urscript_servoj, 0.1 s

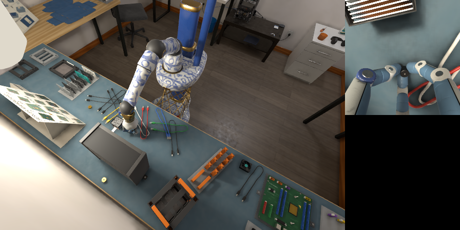R joints -6 53 -10 77 10 47 -141, 635 2 16, 6 -1 -100, -71 71 -5, 8, tips 0 -11 146, 13 8 147, -8 5 146. Torso joints 516. Base. Camera 946 373 953, -49 -18 -85, -44 89 7
servoj([-0.1105, 0.9302, -0.1696, 1.3526, 0.1780, 0.8151, -2.4641])
rq_move(240)
set_thumb([0.000, -0.011, 0.146])
set_index([0.013, 0.008, 0.147])
set_middle([-0.008, 0.005, 0.146])
set_torso([0.516])
set_base([0.000, 0.000, 0.0000])

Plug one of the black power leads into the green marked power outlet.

servoj([-0.1104, 0.9334, -0.1689, 1.3515, 0.1790, 0.8107, -2.4640])
rq_move(255)
set_thumb([0.000, -0.002, 0.142])
set_index([0.000, 0.000, 0.140])
set_middle([0.001, 0.000, 0.140])
set_base([0.000, 0.000, 0.0001])
